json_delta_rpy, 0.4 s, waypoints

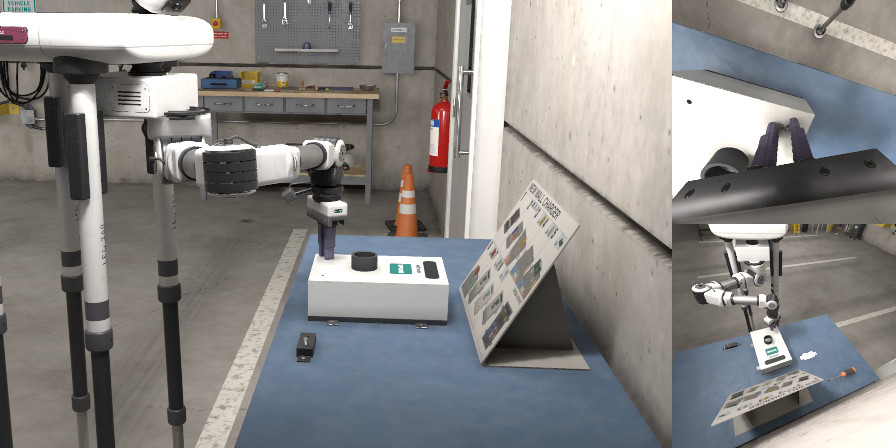R 545 81 102, 0 1 -100, -67 74 0, 18. Base. Camera 1006 -1517 584, -26 94 -24, 96 27 1

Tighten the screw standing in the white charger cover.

{"arm": {"rotation": {"roll": -0.4, "pitch": -0.2, "yaw": 53.6}}}
